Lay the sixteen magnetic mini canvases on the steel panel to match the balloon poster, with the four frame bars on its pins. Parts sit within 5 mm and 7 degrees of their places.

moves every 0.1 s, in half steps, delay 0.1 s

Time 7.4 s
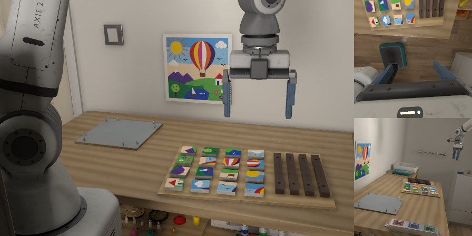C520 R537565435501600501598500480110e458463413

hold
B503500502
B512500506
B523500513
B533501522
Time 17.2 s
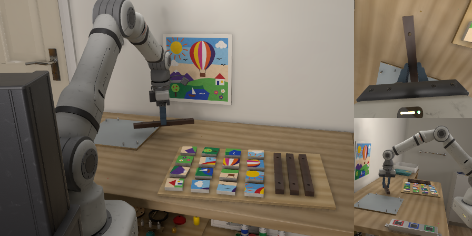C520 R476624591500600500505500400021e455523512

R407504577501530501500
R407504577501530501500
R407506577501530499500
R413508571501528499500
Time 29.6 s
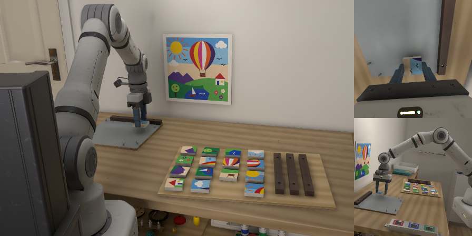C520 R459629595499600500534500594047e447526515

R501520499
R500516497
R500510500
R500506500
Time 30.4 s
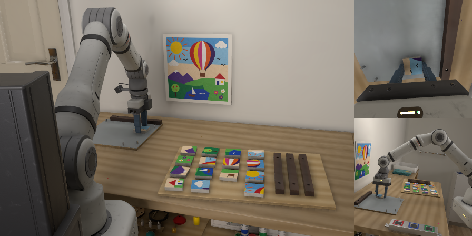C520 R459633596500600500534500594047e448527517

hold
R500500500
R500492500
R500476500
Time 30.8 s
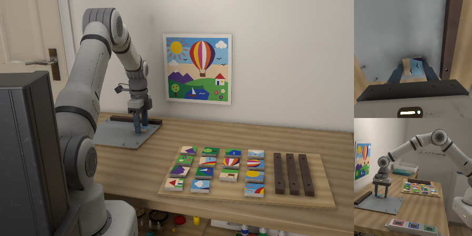C520 R460633596500600500534500594055e448527516

R505468493
R516474482
R533482467500498500500
R549484450500496500500
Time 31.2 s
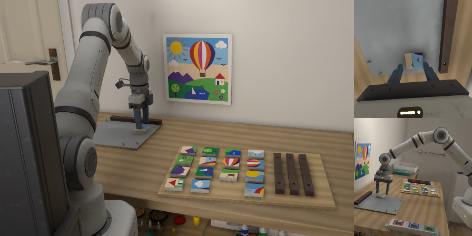C520 R462628593500600501534500594055e448524514

R564486433500496500500
R578486420500496500500
R585490412500496500500
R585492409500496500500
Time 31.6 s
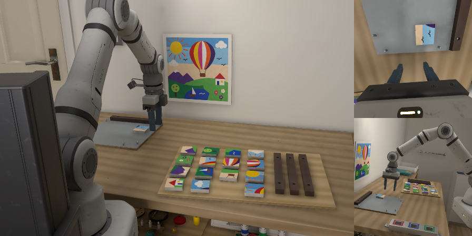C520 R477625578500600501531499595055e454516505

R586494410500496500500
R586496410499496501500
R586498410497496500500
R586500410499494499500
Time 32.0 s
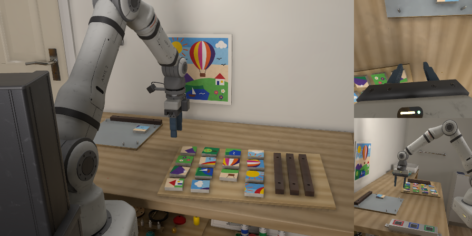C520 R498624556499600501528500596055e464508491

R586500410
R586504410500496500500
R586506410499494499500
R586506410499494499500
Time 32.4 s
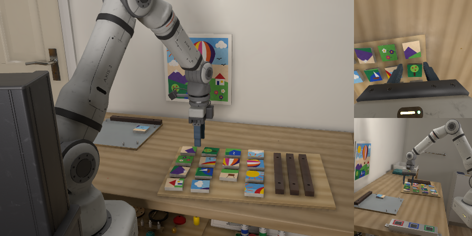C520 R517625536499600501524499597055e472506482

R579508417
R570508428500498500500
R555510444499496499500
R540508461
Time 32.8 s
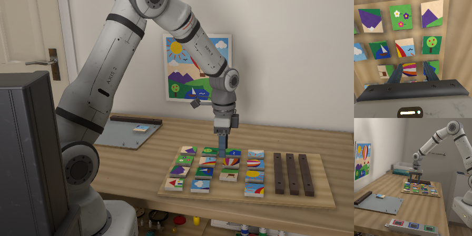C520 R533627521499600501521499598055e480507475

R522504477
R509502492500500500500
R501500499
hold
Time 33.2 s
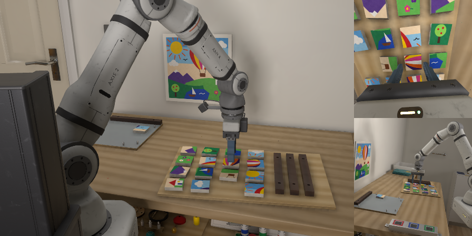C520 R536628518500600501521499598055e482507474

hold
R499514501
R499528501
R499530501
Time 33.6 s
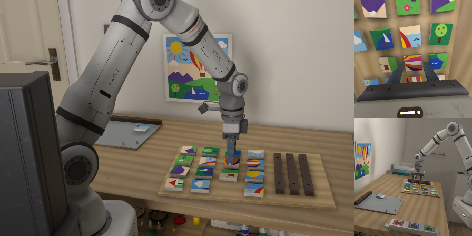C520 R536630518500600501521499598055e482508475

R500520500
R500510500
hold
hold
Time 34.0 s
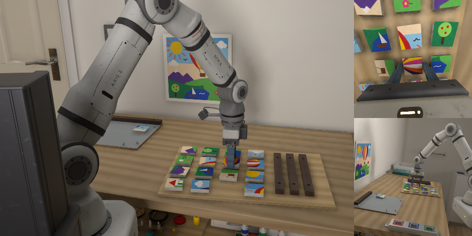C520 R536634518500600501521499598055e484510476

hold
R500500500500500500488
hold
hold
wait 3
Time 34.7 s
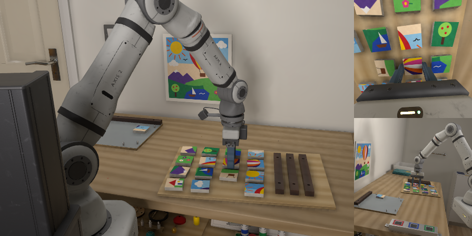C520 R536634518500600501521499598048e484510476

R500490500
R500474500500500500494
R494468505
R484474515
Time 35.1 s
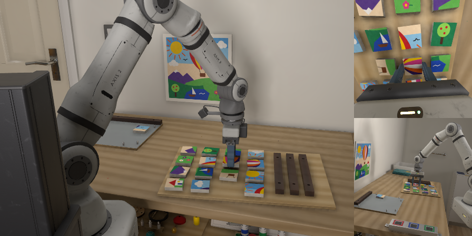C520 R536630518500600501521499598047e482508475

R468482530500502500500
R451484547
R434486564500502500500
R419488574500504500500
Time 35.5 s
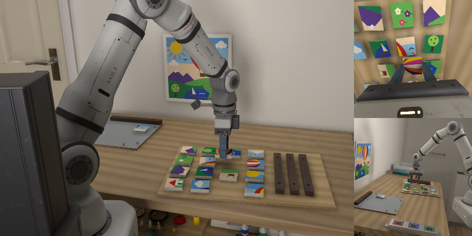C520 R529626524500600501522499598047e478506477

R412490581500504500500
R411492584500504500500
R411496584501504501500
R411498584501504501500
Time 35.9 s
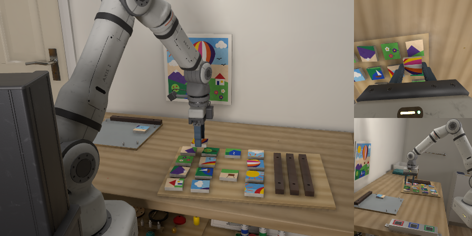C520 R510624541501600500524500597047e469506484

R411498584501504501500
R410498585500504500500
R410500585500504500500
R411502584501504501500
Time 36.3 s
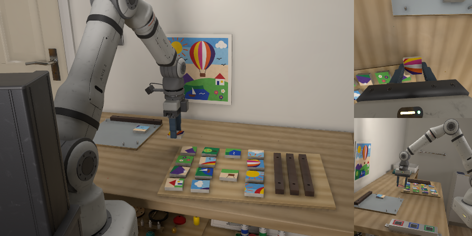C520 R491624560500600500528500596047e460508493

R411504584501504501500
R411504584501504501500
R411506584501504501500
R411508584500504500500
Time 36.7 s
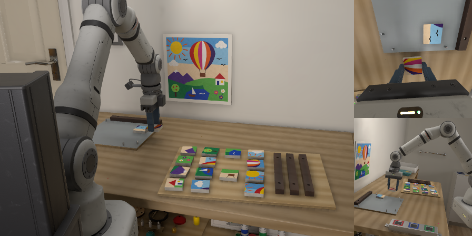C520 R471625578500600500530500595047e452514503

R417508579500504500500
R428508569501504501500
R444508551
R460506536
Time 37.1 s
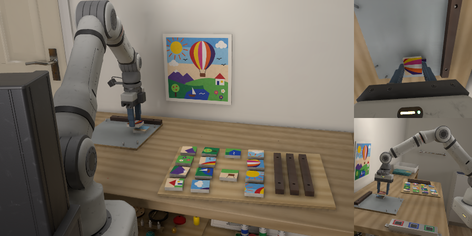C520 R451626596499600500534500594047e443525515

R476504522
R491502508
hold
R501498499500502500500
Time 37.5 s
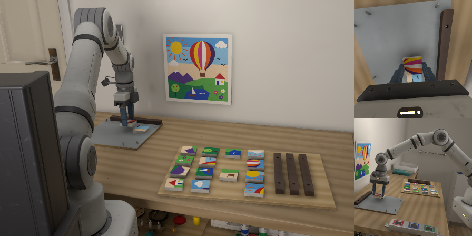C520 R447627600499600500534500594047e441527517

hold
hold
R503508500
R504518499
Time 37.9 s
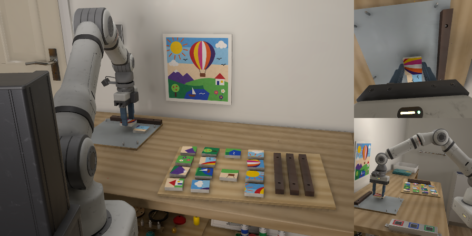C520 R447627600499600500534500594047e441527517

R504522499
R503520497
R501516499
R501510499
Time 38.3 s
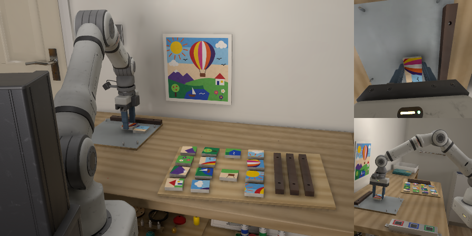C520 R447632600499600500534500594047e442529519

R500504500
hold
hold
R500500500500500500510
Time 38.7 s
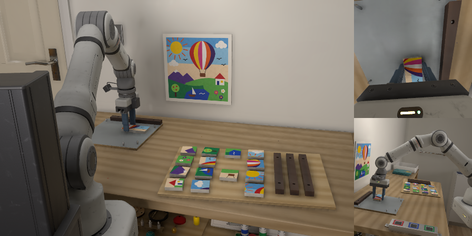C520 R448633600499600500534500594047e442529519

R500498500500500500508
hold
hold
R500498500
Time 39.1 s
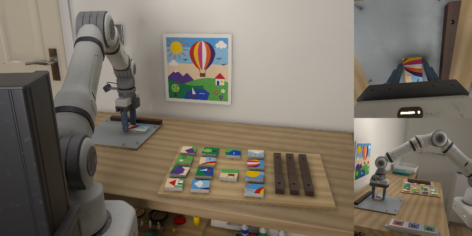C520 R448633600499600500534500594055e442529519

R500484500
R503472497
R510472488501506499500
R522480474500514500500
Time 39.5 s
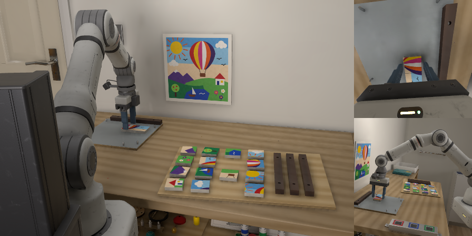C520 R448630600499600500534500594055e442528518

R536484456500522500500
R551486440500528500500
R565488426500538500500
R574490415500544500500
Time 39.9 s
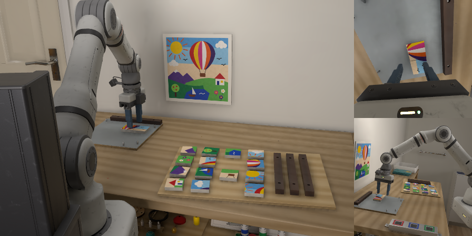C520 R455626591499600501548499588055e445520511

R579490409500546500500
R579492409499546501500
R580496410497546500500
R580498410499546499500
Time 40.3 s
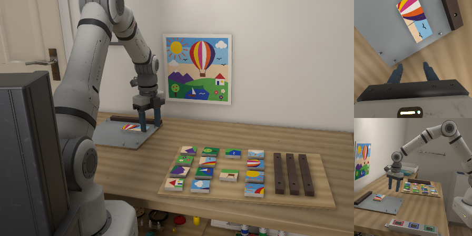C520 R472624572499600501575500566055e453511499

R579498409499544499500
R578500410499546499500
R579502411500546500500
R578504410500546500500
